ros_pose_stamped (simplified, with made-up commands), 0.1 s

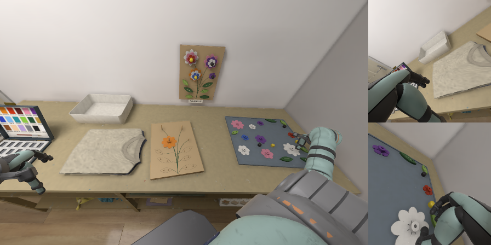R 132 -825 50, 1 0 -100, 28 -96 0, 18, tips 13 18 91, 14 60 92, 5 37 62. L 419 205 253, 0 0 -100, -100 0 0, 81, tips 13 10 103, 18 -89 104, 3 -90 105. Base. Head -30 40. Camera 113 -44 606, 60 -38 -70, -50 -87 4
right_pose: {position: {x: 0.1320, y: -0.8253, z: 0.0504}, orientation: {x: 0.990, y: 0.143, z: 0.003, w: 0.001}}
right_gripper: {position: 0.0176}
right_thumb: {thumb_x: 0.0134, thumb_y: 0.0184, thumb_z: 0.0907}
right_index: {index_x: 0.0139, index_y: 0.0602, index_z: 0.0916}
right_middle: {middle_x: 0.0055, middle_y: 0.0369, middle_z: 0.0623}
left_pose: {position: {x: 0.4193, y: 0.2049, z: 0.2531}, orientation: {x: 0.707, y: -0.707, z: -0.001, w: 0.001}}
left_gripper: {position: 0.0806}
left_thumb: {thumb_x: 0.0128, thumb_y: 0.0103, thumb_z: 0.1033}
left_index: {index_x: 0.0178, index_y: -0.0891, index_z: 0.1043}
left_middle: {middle_x: 0.0034, middle_y: -0.0895, middle_z: 0.1052}
base: {forward: 0.0000, left: 0.0000, turn_left: 0.000}
head: {pan: -0.522, tilt: 0.699}

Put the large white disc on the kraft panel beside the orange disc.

right_pose: {position: {x: 0.1323, y: -0.8246, z: 0.0493}, orientation: {x: 0.990, y: 0.143, z: 0.001, w: 0.002}}
right_gripper: {position: 0.0178}
right_thumb: {thumb_x: 0.0135, thumb_y: 0.0182, thumb_z: 0.0907}
right_index: {index_x: 0.0139, index_y: 0.0606, index_z: 0.0915}
right_middle: {middle_x: 0.0055, middle_y: 0.0369, middle_z: 0.0624}
left_pose: {position: {x: 0.4192, y: 0.2050, z: 0.2531}, orientation: {x: 0.707, y: -0.707, z: -0.001, w: 0.001}}
base: {forward: 0.0001, left: 0.0001, turn_left: 0.000}
